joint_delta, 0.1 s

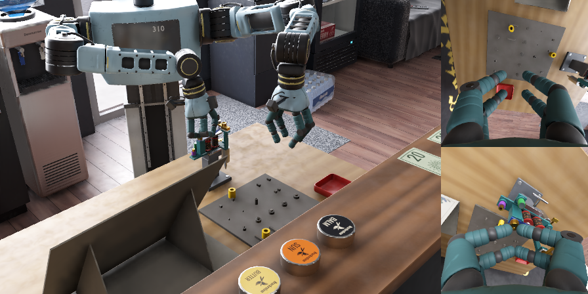R joints 98 -1 -98 94 -89 71 120, 372 141 973, 9 18 -98, -91 42 0, 4, tips 19 -10 108, 19 10 108, -19 6 107, -19 -6 107. L joints 112 46 -111 73 -74 90 -112, 558 318 1059, 0 -1 -100, -72 -69 0, 24, tips 19 20 131, 19 -20 131, -19 -20 131, -19 20 131. Torso joints 714. Base. Camera 1593 21 1639, -86 11 -49, 14 99 -3

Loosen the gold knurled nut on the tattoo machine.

R462511526478551513075496t500505497i500492496m500495496r500505496 L500499500499500500500501t500500500i500500500m500500500r500500500 B500500500
